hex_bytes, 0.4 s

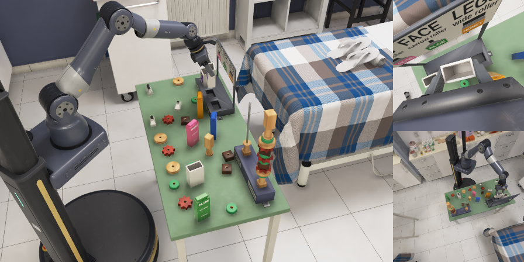R 27 982 1418, 44 90 4, 10 0 -99, 60. Base. Camera 1934, -3 69 72, 100 4 0

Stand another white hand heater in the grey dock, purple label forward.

6E46E6A6B8D27FB6797E5800800800
